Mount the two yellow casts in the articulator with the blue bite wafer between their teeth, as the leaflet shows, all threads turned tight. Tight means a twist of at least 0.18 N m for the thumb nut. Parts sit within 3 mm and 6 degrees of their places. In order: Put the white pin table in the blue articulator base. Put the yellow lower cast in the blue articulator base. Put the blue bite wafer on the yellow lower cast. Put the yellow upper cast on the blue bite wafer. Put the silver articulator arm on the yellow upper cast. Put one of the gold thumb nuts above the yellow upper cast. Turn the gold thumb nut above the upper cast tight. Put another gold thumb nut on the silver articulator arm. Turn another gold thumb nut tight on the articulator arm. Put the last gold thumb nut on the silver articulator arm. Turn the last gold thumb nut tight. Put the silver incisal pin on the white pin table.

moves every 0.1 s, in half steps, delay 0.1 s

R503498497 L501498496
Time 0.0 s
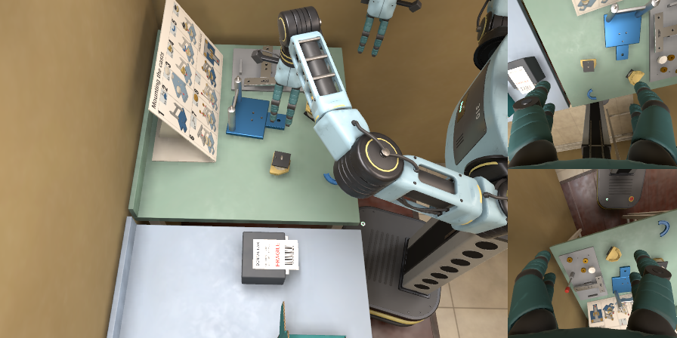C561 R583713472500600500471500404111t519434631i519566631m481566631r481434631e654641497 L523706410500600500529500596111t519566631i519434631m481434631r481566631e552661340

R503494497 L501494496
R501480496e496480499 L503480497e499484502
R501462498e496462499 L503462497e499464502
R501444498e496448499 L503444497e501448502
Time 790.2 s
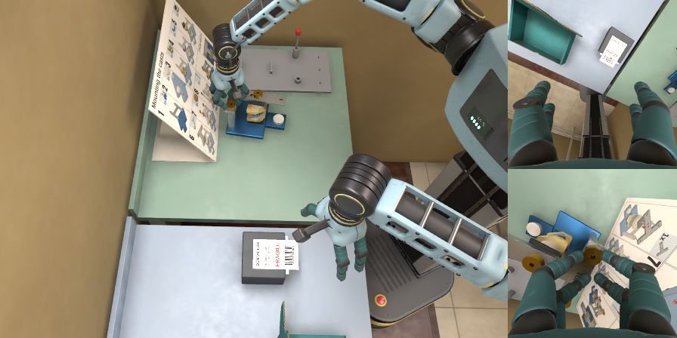C561 R486749441500600500406500465021t519482630i519519631m481510628r481490628e547646447 L538688317500600500456500590111t519566631i519434631m481434631r481566631e608643284

R502496499500490500500t500497500i500503500m500502500r500498500
R501496498500484500500t500495500i500504500m500504500r500495500
R501498498500480500500t500496500m500504500r500496500
R501498498499480502500t500498500i500501500m500507501r500493501
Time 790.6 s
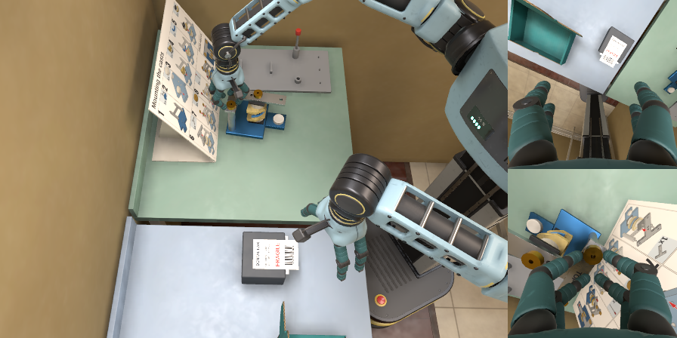C561 R486748441500600500410500457029t519478630i519523631m481512628r481488628e547647447 L539688317500600500456500590111t519566631i519434631m481434631r481566631e607643284

Rm500509502r500492502
Rt500500501m500509503r500491503
R504498499500498500500m500507502r500493502
Rt500499500
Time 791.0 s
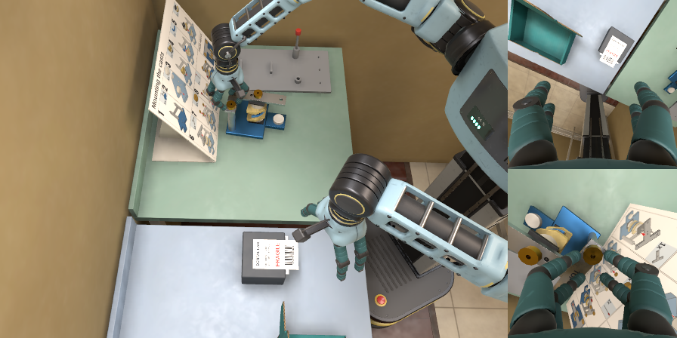C561 R486749441499600500412499452030t519477631i519523631m481520630r481480630e547647448 L538688317500600500456500590111t519566631i519434631m481434631r481566631e607643284

Rt500499500m500503501r500497501
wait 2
R502496499500504500500t500505500i500495500m500496500r500505500
R504496499500508500500m500495500r500505500
R506496500500516500500r500505500
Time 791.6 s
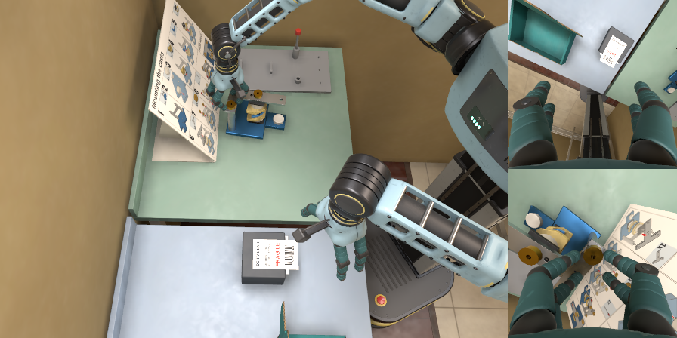C561 R486749441500600500412500453027t519478631i519522631m481522631r481478631e547647447 L539688317500600500456500590111t519566631i519434631m481434631r481566631e607643284

R508498500500524500500t500505500i500501500m500495500r500505500
R506498500500522500500t500499500i500501500m500495500r500505500
R506498500500514500500t500503499i500493498m500495498r500505498
Rt500507497i500486496m500491496r500509496
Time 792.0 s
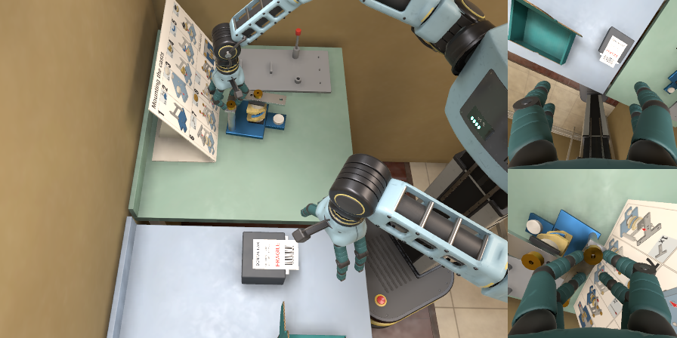C561 R486749441500600500407500464024t519481631i519522631m481516631r481484631e547646447 L539688317500600500456500590111t519566631i519434631m481434631r481566631e607643284

Rt500512496i500480494m500486494r500514494
Ri500482494
hold
Rm500496498
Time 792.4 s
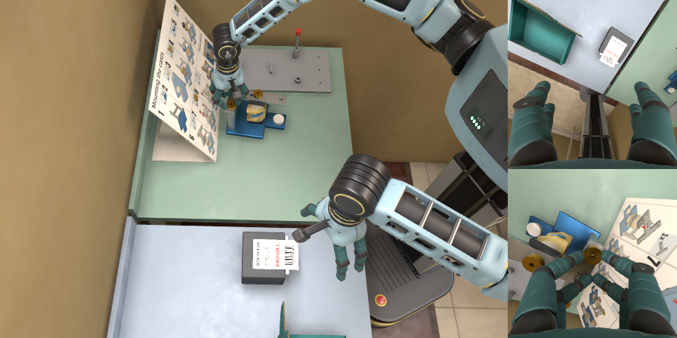C561 R486749441500600500406500465019t519483630i519519631m481506627r481494627e547646447 L538688317500600500456500590111t519566631i519434631m481434631r481566631e607643284

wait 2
Rt500505498i500491497m500498499r500502499
R502496499502496501500t499500500i500501500m500499500r500499500
R502496499502488501500t500498500i500502500m500502500r500498500
R501498498500482500500t500496500i500504500m500504500r500496500
R501498498500480500500t500494500i500505500m500510502r500490502e498514508
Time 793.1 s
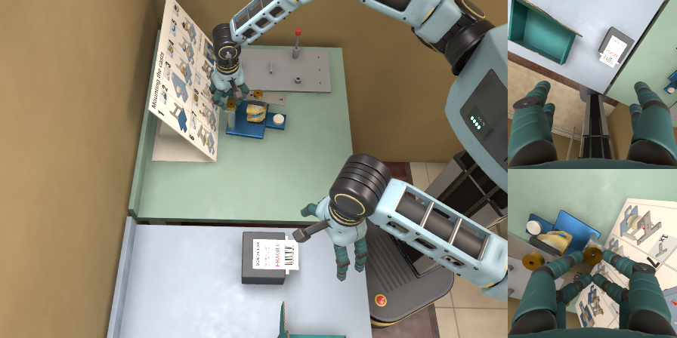C561 R486748441500600500408500461024t518481631i519521631m481508627r481492627e547646447 L539688317500600500456500590111t519566631i519434631m481434631r481566631e608643284

R501498498500482500500m500512503r500488503
R501498498500488500500t500498501i500501500m500512503r500488503
Rr500491502
Rm500505501
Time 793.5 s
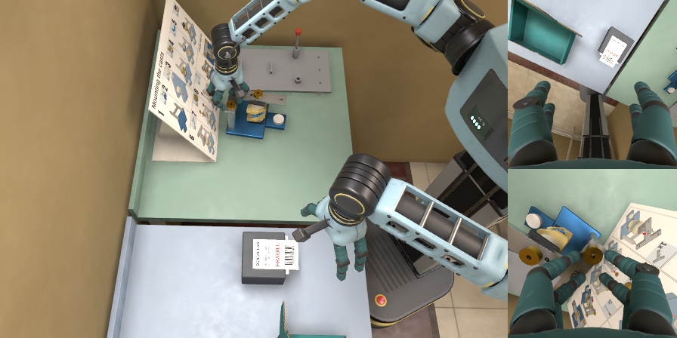C561 R485749441500600500412500452032t518476631i519524631m481520630r481480630e547648448 L538688317500600500456500590111t519566631i519434631m481434631r481566631e607643284

Rm500503501r500497501
R504496499
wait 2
R504498499499502502500t500506500i500494500m500496500r500505500
R504498499499506502500
R506498500500516500500t500506500m500495500r500505500
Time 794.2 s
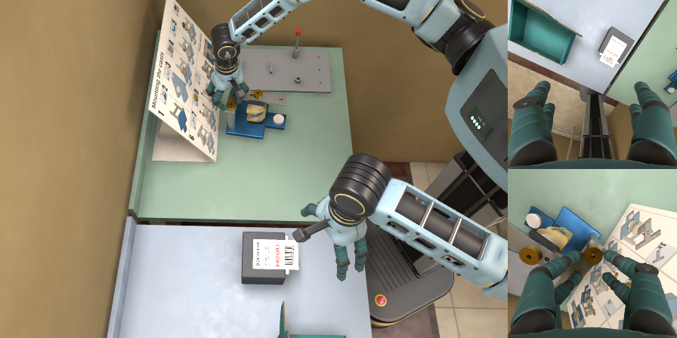C561 R486749441500600500412500453026t518479632i519522631m481522631r481478631e547647448 L539688317500600500456500590111t519566631i519434631m481434631r481566631e607643284

R506498500500522500500t500501499i500499499m500496500r500505500
R506498500500520500500i500500499m500496500r500505500
Rt500504499i500495499m500498500r500502500
Rt500509498i500489497m500493497r500507497
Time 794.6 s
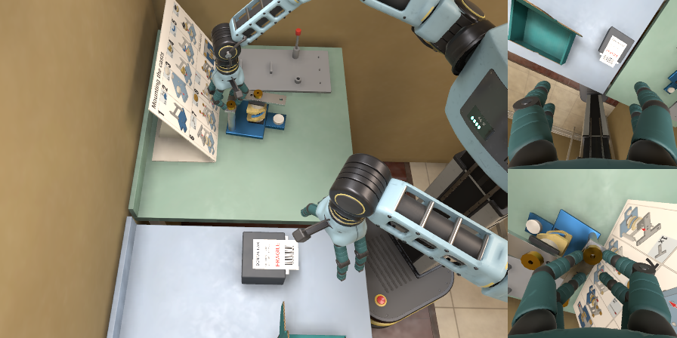C561 R486749441500600500408500462024t518481631i519521631m481517631r481483631e547647448 L539688317500600500456500590111t519566631i519434631m481434631r481566631e607643284

Rt500512497i500483495m500488495r500512495
Rt500512495i500482493m500487494r500513494
Rt500512495i500482493m500490496
Rr500505498
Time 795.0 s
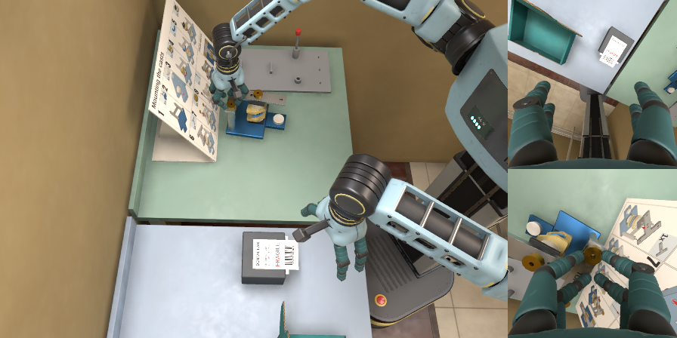C561 R486749442500600500407500464019t518483631i519519631m481507627r481494627e547647448 L539688317500600500456500590111t519566631i519434631m481434631r481566631e607643284

Rt500509497i500486495m500497499r500503499
R502496499500498500500t500503500i500495499m500499500r500501500
R502496499500496500500t500499500i500501500m500501500r500499500
R502498499500488500500t500497500i500503500m500504500r500497500
R501498498500484500500t500495499i500505500m500505500r500495500
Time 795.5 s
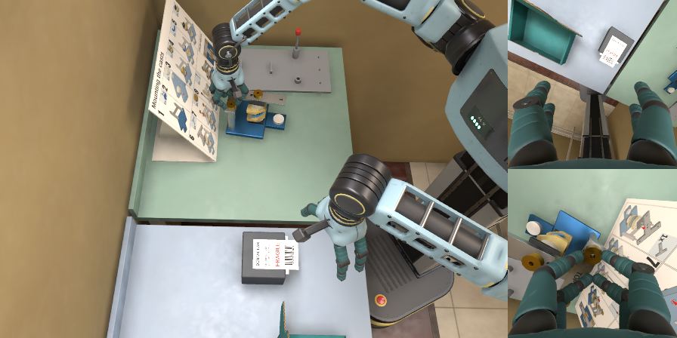C561 R486749441500600500407500463021t518482631i519520631m481507627r481493627e547647448 L539688317500600500456500590111t519566631i519434631m481434631r481566631e607643284

R501498498500480500500t500494499i500506499m500511502r500488502
R501498498500482500500t500496500i500504500m500511503r500487503
Rt500499500i500501500m500510503r500489503
Ri500499500m500507502r500493502
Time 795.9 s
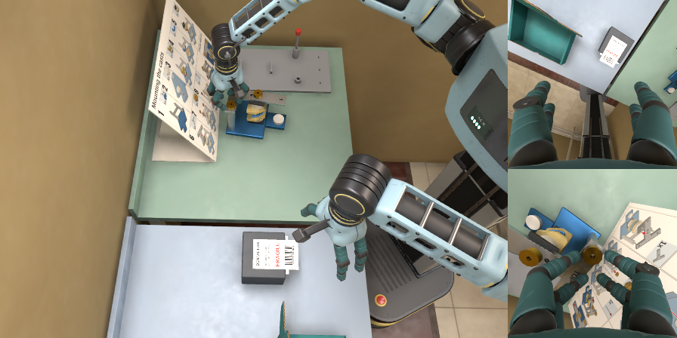C561 R485749441500600500412500452033t518476631i519525631m481517629r481482629e547648448 L538688317500600500456500590111t519566631i519434631m481434631r481566631e607643284

Rr500496501
Rm500503501r500497501
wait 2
R504496499502502501500t500509500i500490500m500496500r500505500
R504496499502506501500r500505500
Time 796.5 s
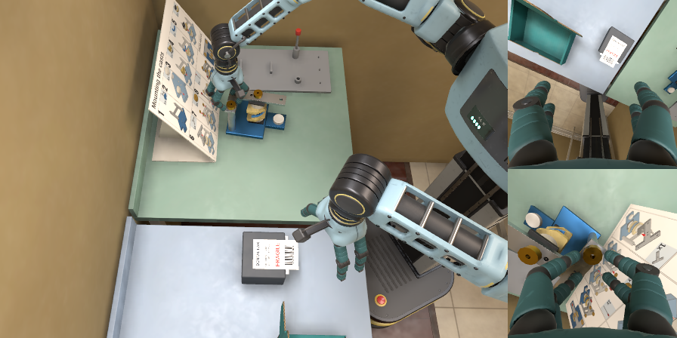C561 R485749441500600500413500451032t518476631i519524631m481523631r481477631e547648448 L539688317500600500456500590111t519566631i519434631m481434631r481566631e607643284

R506496500500516500500t500504500i500495500m500495500r500505500
R508496500500524500500t500499500i500501500m500496500r500505500
R506498500500522500500m500496500r500505500
R506498500t500503499i500495498m500499499r500502499
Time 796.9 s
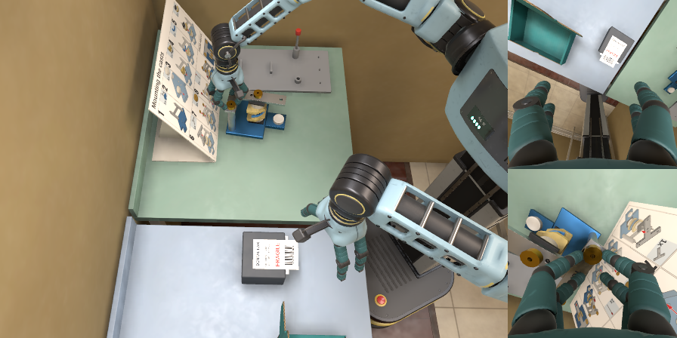C561 R486748441500600500408500460024t518480631i519521632m481518631r481483631e547647448 L539688317500600500456500590111t519566631i519434631m481434631r481566631e607643284

Rt500507498i500488497m500493498r500507498
Rt500511496i500483494m500488495r500512495
Rt500511496i500481493m500486495r500513494
Rt500511496
